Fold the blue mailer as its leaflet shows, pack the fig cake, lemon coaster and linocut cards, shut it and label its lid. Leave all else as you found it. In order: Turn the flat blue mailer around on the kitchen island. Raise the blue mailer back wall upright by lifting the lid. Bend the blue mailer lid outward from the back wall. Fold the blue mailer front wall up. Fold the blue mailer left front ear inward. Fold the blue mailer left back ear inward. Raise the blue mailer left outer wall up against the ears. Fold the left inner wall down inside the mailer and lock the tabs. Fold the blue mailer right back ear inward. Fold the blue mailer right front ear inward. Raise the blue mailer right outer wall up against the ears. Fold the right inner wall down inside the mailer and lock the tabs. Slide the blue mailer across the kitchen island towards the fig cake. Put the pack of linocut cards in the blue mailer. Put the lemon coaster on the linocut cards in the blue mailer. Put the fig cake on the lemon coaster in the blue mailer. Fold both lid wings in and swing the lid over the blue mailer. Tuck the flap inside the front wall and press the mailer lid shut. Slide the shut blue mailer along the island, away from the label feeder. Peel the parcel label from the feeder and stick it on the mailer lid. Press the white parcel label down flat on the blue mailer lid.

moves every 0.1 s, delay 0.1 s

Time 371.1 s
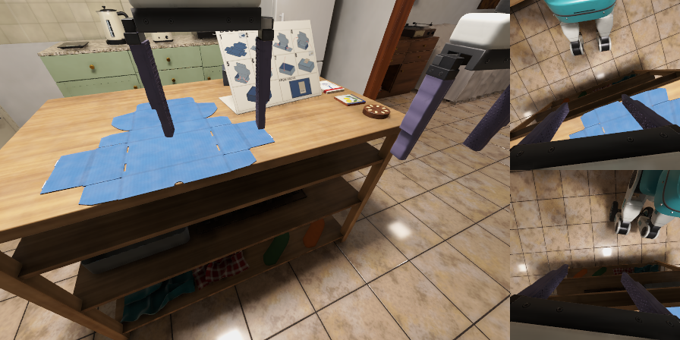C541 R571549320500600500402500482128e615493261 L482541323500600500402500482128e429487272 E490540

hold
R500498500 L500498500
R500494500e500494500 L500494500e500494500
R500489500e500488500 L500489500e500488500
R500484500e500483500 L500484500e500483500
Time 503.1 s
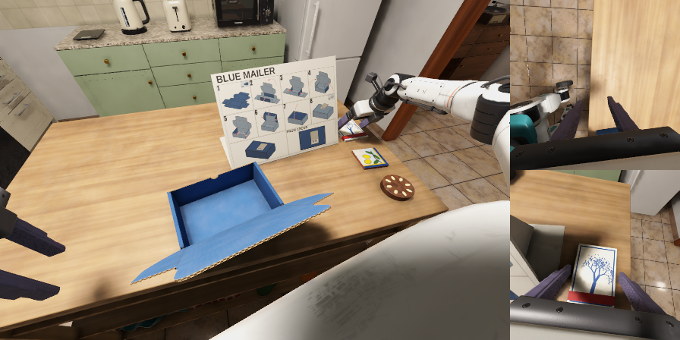C549 R592629421489588545597500524114e597546319 L413594276500600500457500590060e369538216 E474549

hold
hold
hold
hold
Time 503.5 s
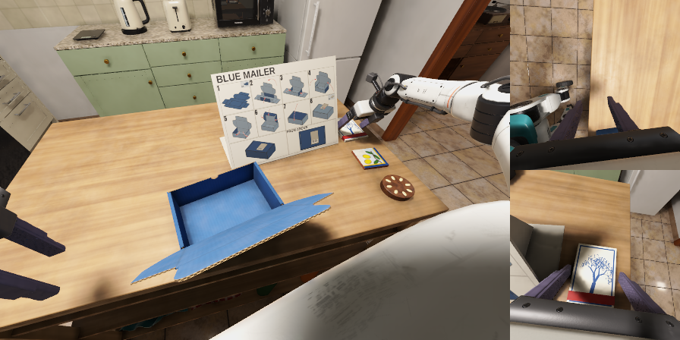C549 R592629421489588545597500524111e597546319 L413594276500600500457500590060e369538216 E474549

R500500500500500500497
hold
R500500500500500500497
hold
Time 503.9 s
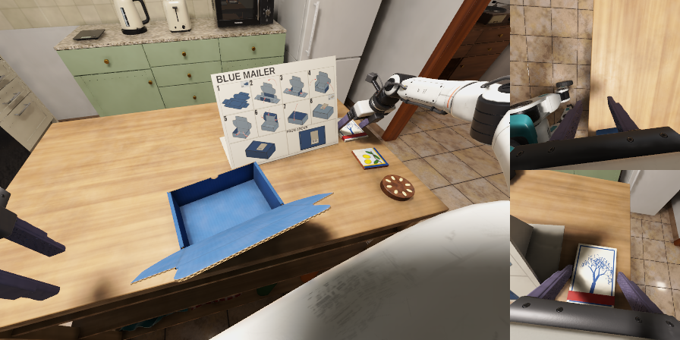C549 R592629421489588545597500524105e597546319 L413594276500600500457500590060e369538216 E474549

R500500500500500500497
hold
R500500500500500500497
hold
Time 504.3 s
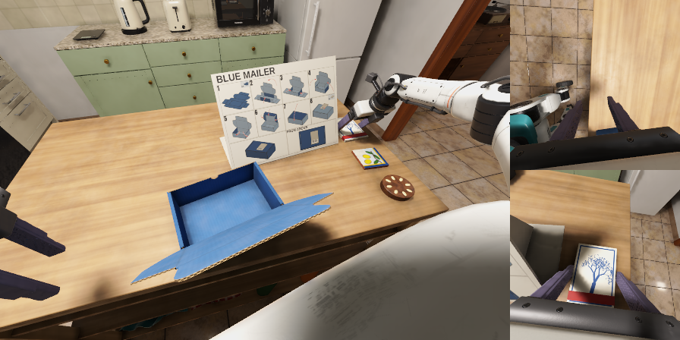C549 R592629421489588545597500524100e597546319 L413594276500600500457500590060e369538216 E474549

R500500500500500500497
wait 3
R503486494
R506472486
R509464472
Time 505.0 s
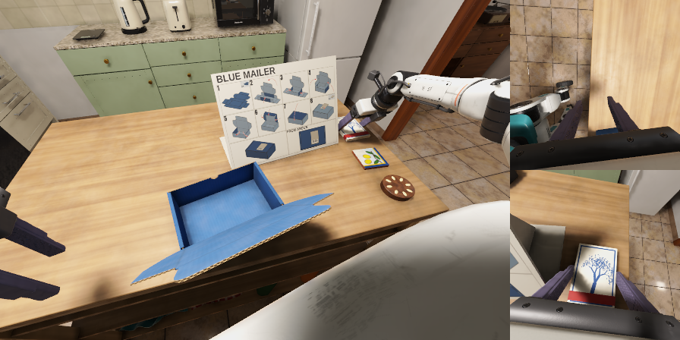C549 R593623418489588546597499524099e602542316 L413594276500600500457500590060e369537215 E474549

R509464460
R504468452500500501500
R497473449
R489477447
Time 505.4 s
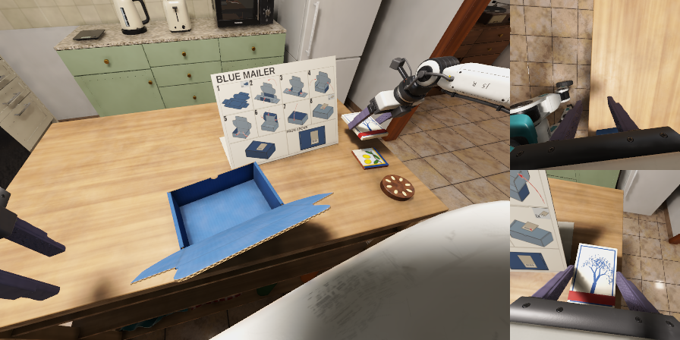C549 R595610399489588546597500524099e620539296 L413594276500600500457500590060e369538216 E474549

R482481447499498500500
R475484450498493499500
R468487452496486497500
R463491455494481496500e504505487
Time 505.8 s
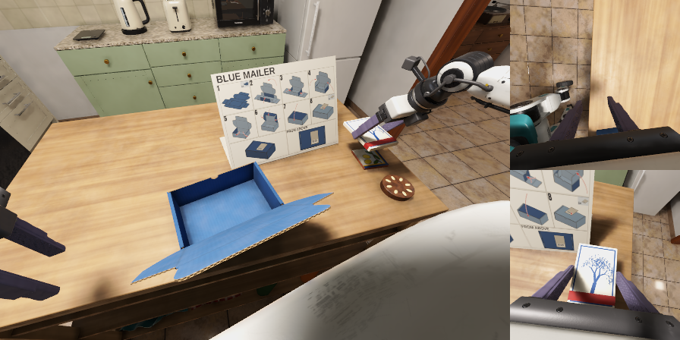C549 R585602376487589543594498534099e627541280 L413594276500600500457500590060e369538216 E474549

R459493458494478496500e501504496
R455494461494476497500e500500502
R452496463495476497500e497498509
R450498467495476498500
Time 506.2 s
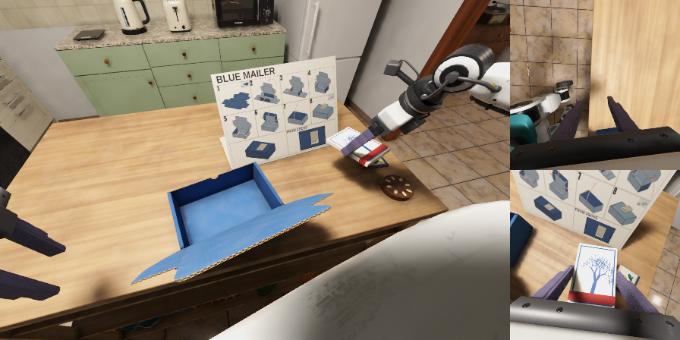C549 R566600359480593531577496564099e627542280 L413594276500600500457500590060e369538216 E474549

R449498469495476499500
R448499470496476499500
R447500472497476500500
R446501475497476501500
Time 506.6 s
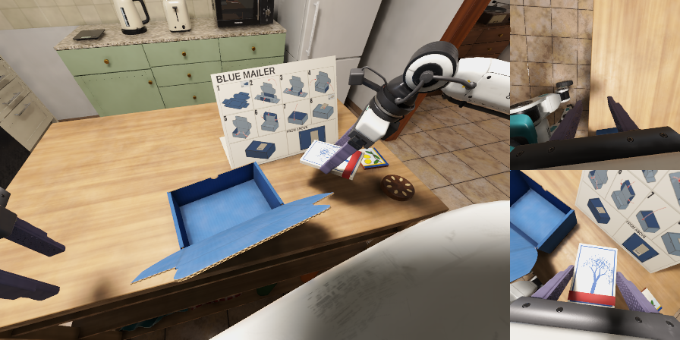C549 R543599346473595517549499587099e623538291 L413594276500600500457500590060e369537216 E474549

R446502476498476502500
R446503477498477503500
R446503478498477503500e473490534
R445503480499477504500e468490535
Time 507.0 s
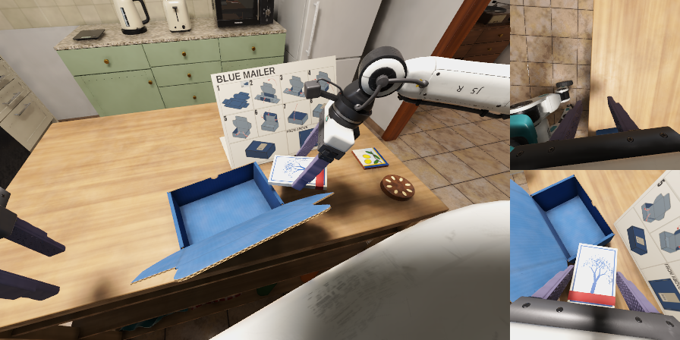C549 R519601335467594502515503599099e611535307 L413594276500600500457500590060e369537216 E474549

R445504482500477505500e465493533
R445506482500477506500e462497531
R445506482500477506500
R449506484500479506500
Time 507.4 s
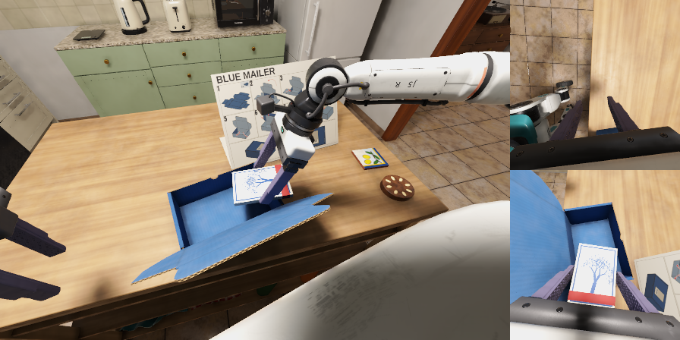C549 R494603327462592489479503598099e594533321 L413594276500600500457500590060e369538216 E474549

R455506487500482506500
R465505490500487506500
R475503493500491505500
R488501497501495503500
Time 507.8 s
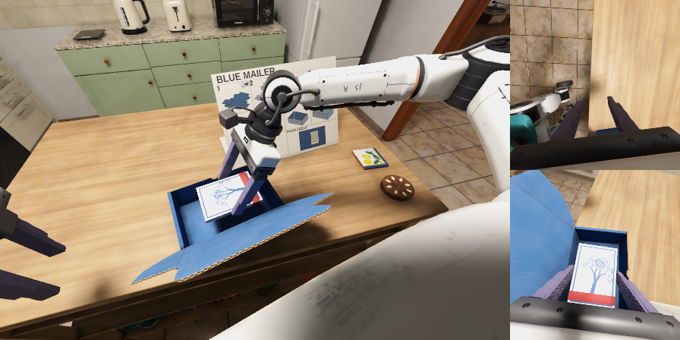C549 R478606322458589480458501591099e581536328 L413594276500600500457500590060e369538216 E474549

R497500500
hold
hold
R500500500
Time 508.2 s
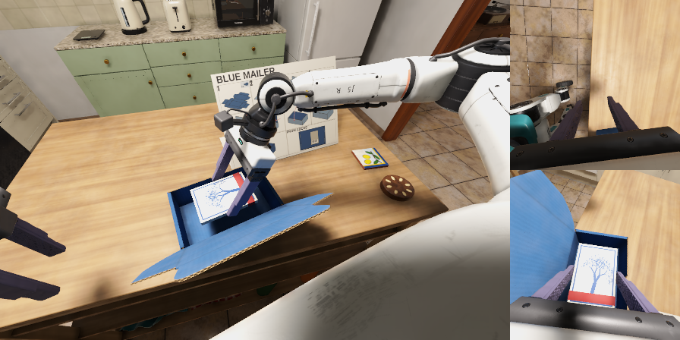C549 R478606322458588480456500590099e580536328 L413594276500600500457500590060e369538216 E474549

hold
R500507500
R500519500e496505501
R500530500e496509501
R500536500e496515501
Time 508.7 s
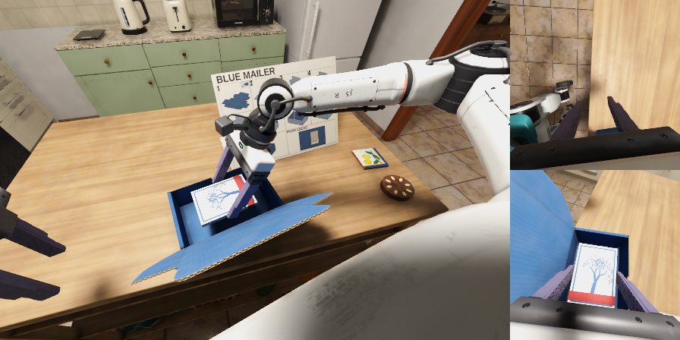C549 R477612322458588480456500590099e579539328 L413594276500600500457500590060e369538216 E474549

R500534500e496514501
R500526500
R500518501
R501513500
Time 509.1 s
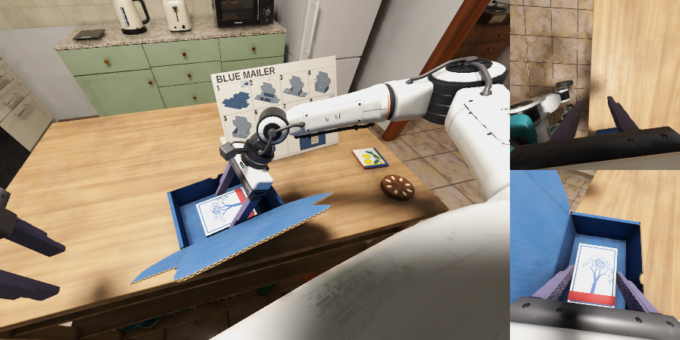C549 R477625322458588480456500590099e578544329 L413594276500600500457500590060e369537216 E474549

R500509500
R500505500
R500503500500500500510
hold
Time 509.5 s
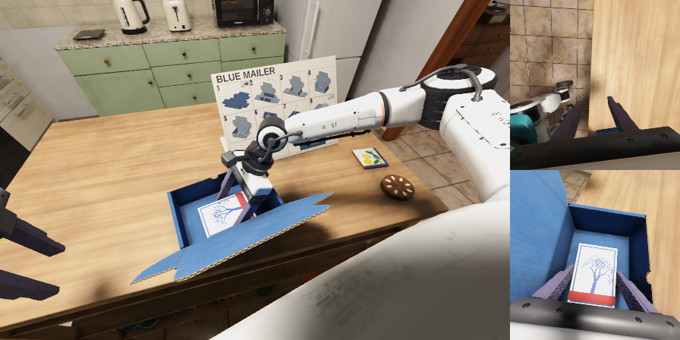C549 R478629322458588480456500590099e577545329 L413594276500600500457500590060e369537216 E474549

hold
hold
hold
hold
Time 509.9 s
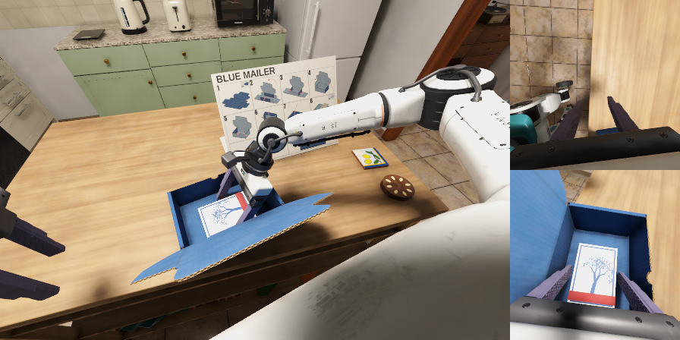C549 R477629322458588480456500590109e577545329 L413594276500600500457500590060e369537216 E474549

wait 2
R500478500
R501457500
R504455501
R509462504
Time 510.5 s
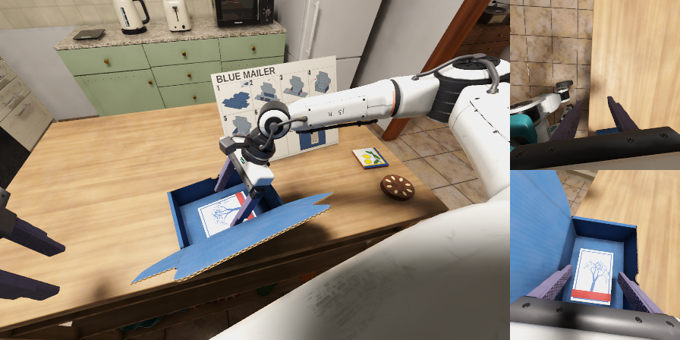C549 R478615322457588480457499590109e580540328 L413594276500600500457500590060e369537216 E474549

R523464512
R538465519e534486484
R547472523
R551481525500500499500
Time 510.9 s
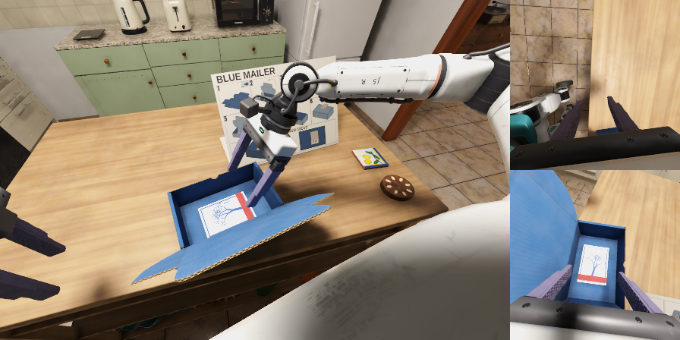C549 R493600330457588480457499590109e594535322 L413594276500600500457500590060e369538216 E474549

R554488527500502496500
R555493527501503493500
R556497527502504491500
R556499527502505490500
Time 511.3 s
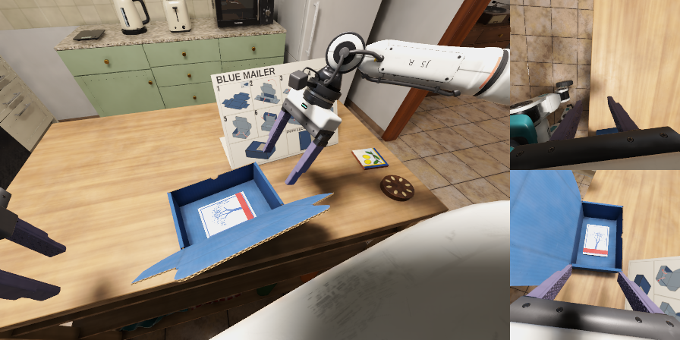C549 R517596342464592483461501592109e605535313 L413594276500600500457500590060e369538216 E474549

R556501527502505490500
R556504527502505490500
R556505526503505490500
R557507526503505490500e508499490
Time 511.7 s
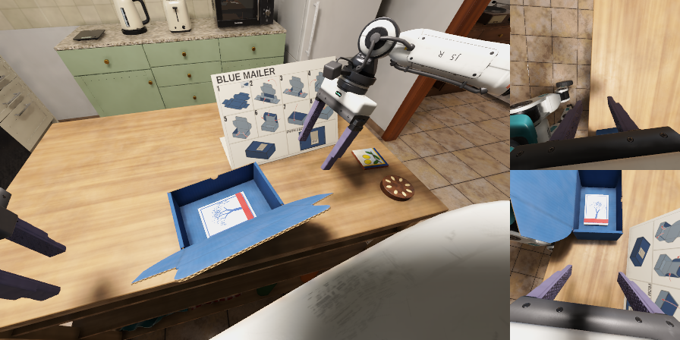C549 R542597353476596489468503595109e611536307 L413594276500600500457500590060e369538216 E474549

R557508526503505490500e507497491
R556509525503505491500
R556512524503505491500
R555514524504505491500
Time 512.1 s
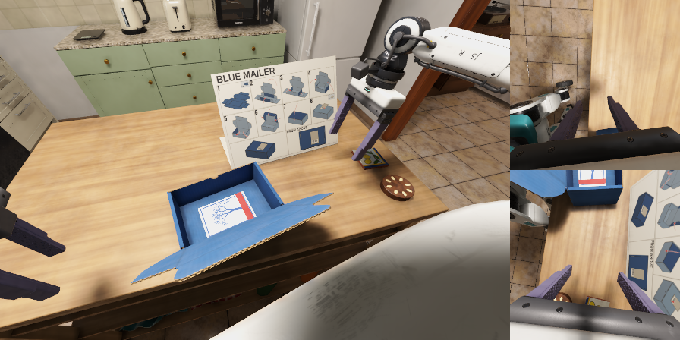C549 R567601364488599494476503597109e614535304 L413594276500600501457500590060e369538216 E474549

R555516524504505491500
R553519523504505491500
R548522521503503494500
R540523517502501497500
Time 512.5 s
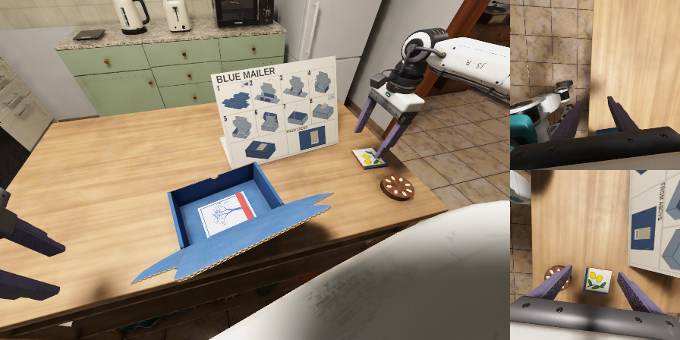C549 R590609374499600499482501598109e615537304 L413594276500600501457499590060e369538216 E474549

R528522512
R517519508501500499500
R508511504
hold
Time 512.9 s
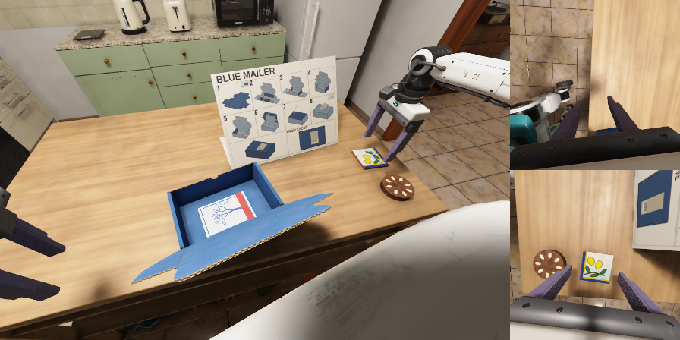C549 R599617378500600500483500598109e613538305 L413594276500600500457500590060e369538216 E474549

R499500501
hold
R500504500
R500520501
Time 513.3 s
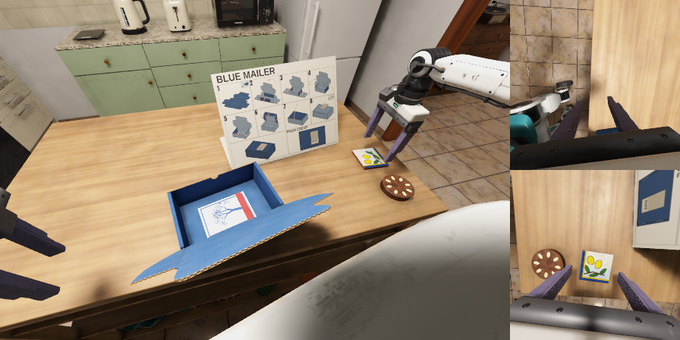C549 R599618378500600500483500598109e613538305 L413594276500600500457500590060e369538216 E474549

R500536501
R500533501
R500520500
R500508500
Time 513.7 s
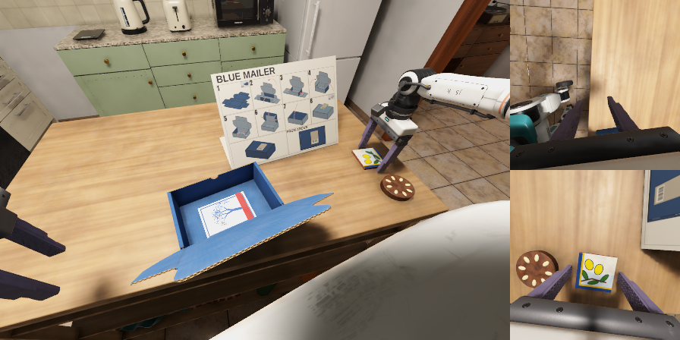C549 R599630378500600500483500598109e611541307 L413594276500600500457500590060e369538216 E474549

hold
hold
R500500500500500500497
hold
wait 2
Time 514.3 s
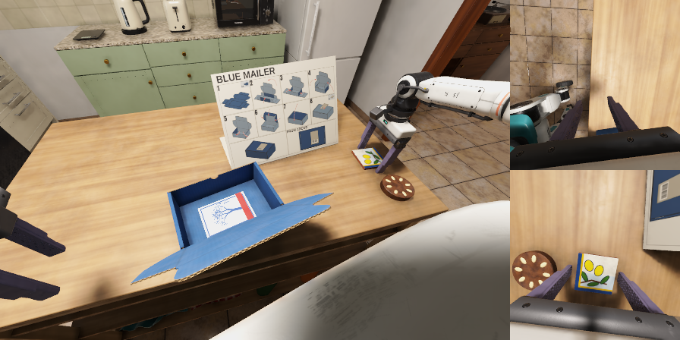C549 R599631378500600500483500598106e611541307 L413594276500600500457500590060e369538216 E474549

R500500500500500500497
hold
R500500500500500500497
hold
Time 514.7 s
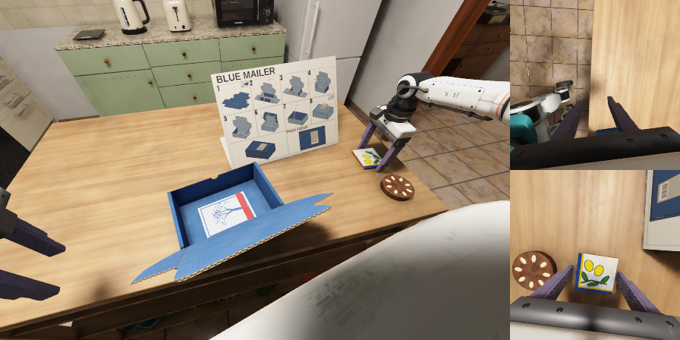C549 R599631378500600500483500598100e611541307 L413594276500600500457500590060e369538216 E474549

R500500500500500500497
hold
R500500500500500500497
hold
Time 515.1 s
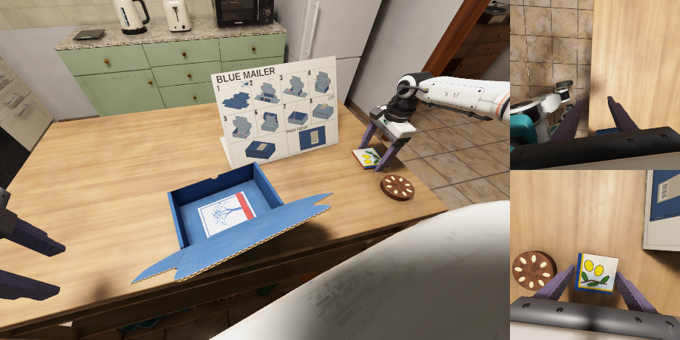C549 R599631378500600500483500598094e611541307 L413594276500600500457500590060e369538216 E474549

R500500500500500500497
hold
R500500500500500500497
hold
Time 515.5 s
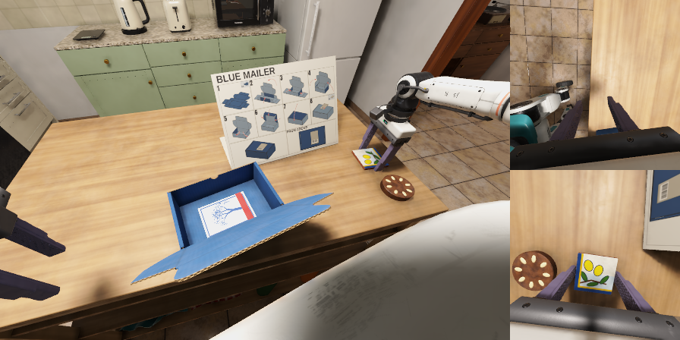C549 R599631378500600500483500598090e611541307 L413594276500600500457500590060e369538216 E474549

R500500500500500500497
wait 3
R499485500
R497468499
R491454497
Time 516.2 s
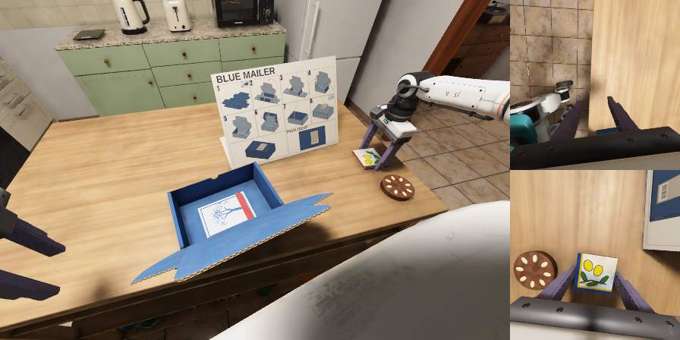C549 R599626378500600500483500598090e612540306 L413594275500600500457500590060e369538215 E474549

R484449493
R472453488
R462462483e502491497 Le499500500
R454472480499499500500
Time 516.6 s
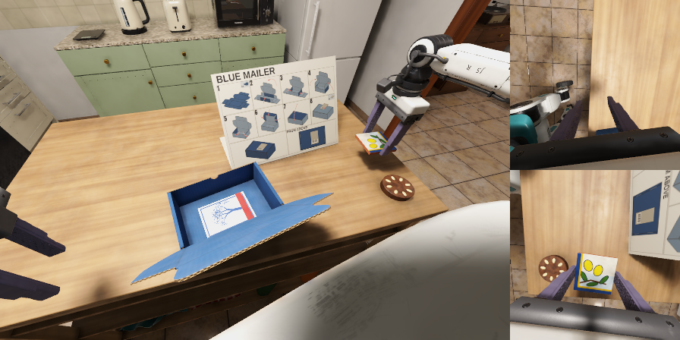C549 R589606374500600501483499598090e615536303 L413594276500600500457500590060e369538216 E474549

R449481478499498500500
R447488477499496500500
R446491477500496501500
R446495477500496501500e488494512
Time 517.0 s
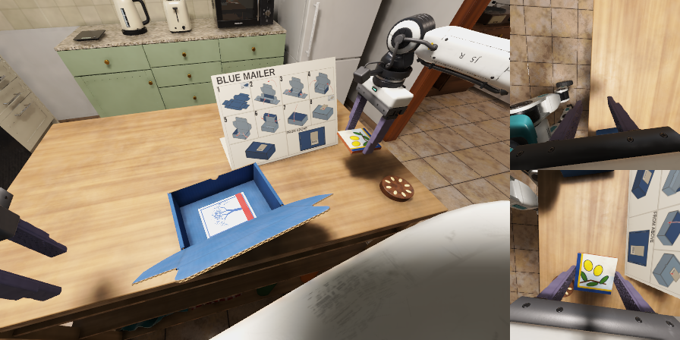C549 R567599364501600500479500598090e613536306 L413595276500600500457500590060e369538216 E474549

R446497476499496501500e484491516
R446498476499496501500
R446500476499496501500
R446503476500496500500
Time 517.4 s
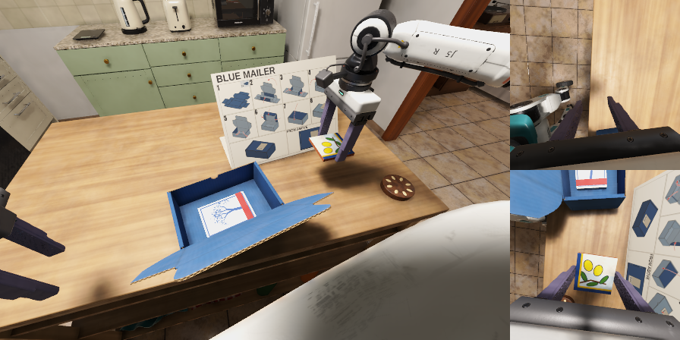C549 R543597354500600500473500596090e604531313 L413593276500600500457500590060e369538216 E474549

R446504476500496500500
R446504476500496501500
R447505475499496501500
R448507475499495501500e459495520
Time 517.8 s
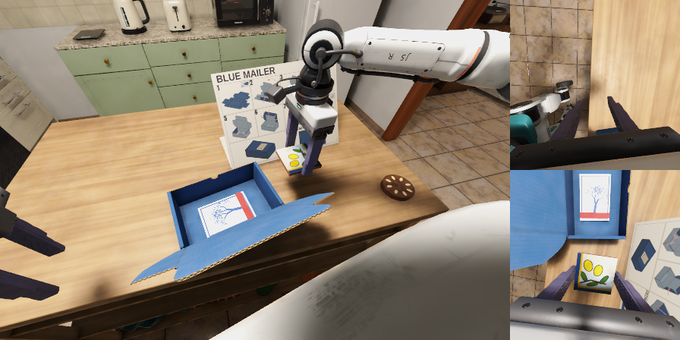C549 R519599343501600500467500594090e589530324 L413593276500600500457500590060e369538216 E474549

R448508475500495501500e456495518
R448508475500496501500e452499516
R449509475500496501500e450502513
R453509477500497501500e454502509
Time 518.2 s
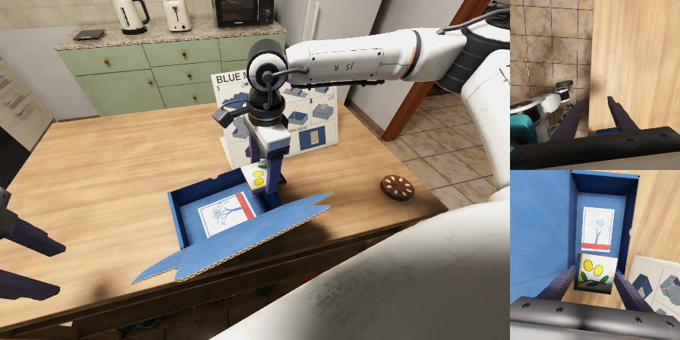C549 R496603332501600500461500592090e568529331 L413594276500600500457500590060e369538216 E474549

R459509479500497501500e458502505
R469508483500497500500
R478506488
R488502494500499501500
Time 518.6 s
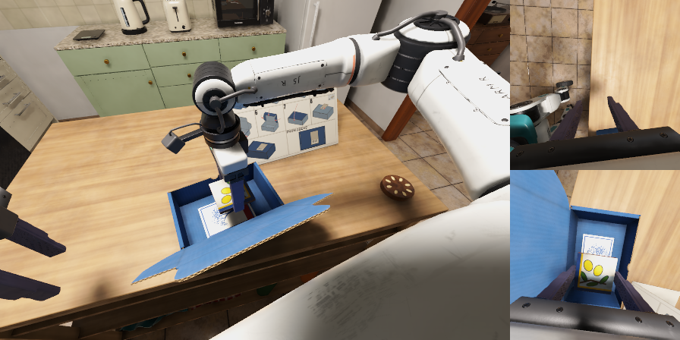C549 R480607323501600500457500590090e552530332 L413594276500600500457500590060e369538216 E474549

hold
hold
hold
hold
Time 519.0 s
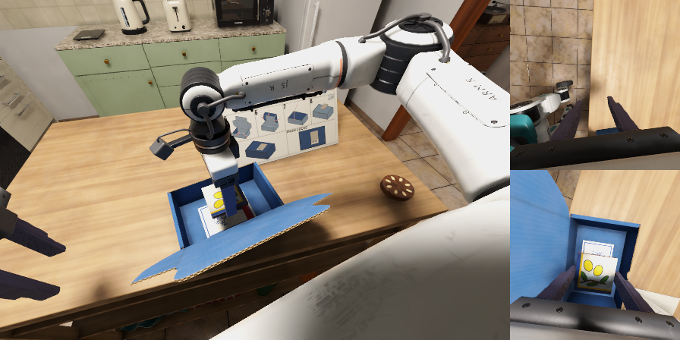C549 R478607322500600500456500590090e552531332 L413594276500600500457500590060e369538216 E474549

hold
R500511500
R500522500
R500529500
R500531501
